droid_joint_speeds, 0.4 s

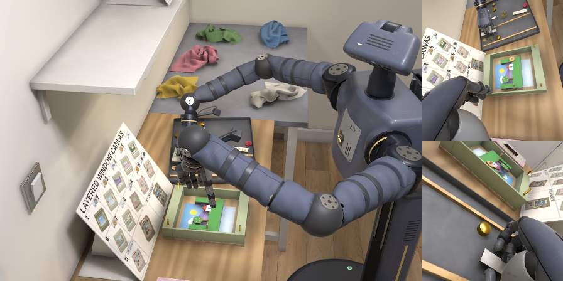R joints 72 57 -91 69 131 -59 -84, 560 -323 12, 2 8 -100, 21 97 9, 17, tips 17 25 107, 17 69 107, 6 43 75, -10 40 66, -22 39 60. L joints 101 37 -78 71 113 -96 -35, 562 187 311, -17 20 -97, -19 95 23, 96, tips 15 12 123, 21 -106 124, 4 -106 125, -13 -107 122, -28 -104 102. Torso joints 659. Base. Camera 653 1139 1165, -9 -81 -59, -99 13 -2

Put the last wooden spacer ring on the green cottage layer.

[-0.01, -0.01, 0.00, -0.02, 0.00, 0.00, -0.01, 0.87, 0.003, 0.011, 0.000, 0.004, -0.009, -0.001, 0.000, 0.000, 0.000, 0.000, 0.000, 0.000, 0.000, 0.000, 0.000, 0.00, 0.00, 0.00, 0.00, 0.00, 0.00, 0.00, 0.00, 0.000, 0.000, 0.000, 0.000, 0.000, 0.000, 0.000, 0.000, 0.000, 0.000, 0.000, 0.000, 0.000, 0.000, 0.000, 0.000, 0.000, 0.000, 0.000]
